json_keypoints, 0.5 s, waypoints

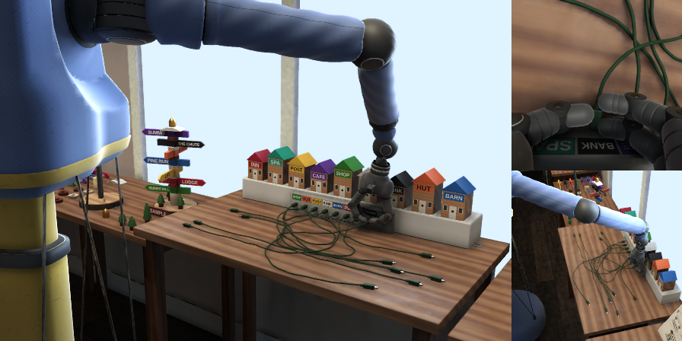R 724 -719 32, 6 16 -99, 26 95 17, 4, tips 0 -15 158, 15 11 159, -15 13 160. Base. Camera -1038 -844 649, 93 27 -25, 28 -96 0
{"arm": {"points": [717.4, -737.9, 150.4, 721.3, -730.0, 30.1, 727.5, -707.3, 34.2], "thumb": [0.0, -14.7, 158.3], "index": [15.2, 10.7, 159.1], "middle": [-15.2, 12.5, 160.1]}, "base": [0.0, 0.0, 0.000]}

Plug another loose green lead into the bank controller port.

{"arm": {"points": [717.7, -737.8, 151.0, 720.2, -737.5, 29.3, 730.6, -699.3, 36.3], "thumb": [0.0, -22.8, 159.0], "index": [15.2, 21.4, 160.0], "middle": [-15.2, 21.2, 159.9]}, "base": [0.2, 0.0, 0.000]}
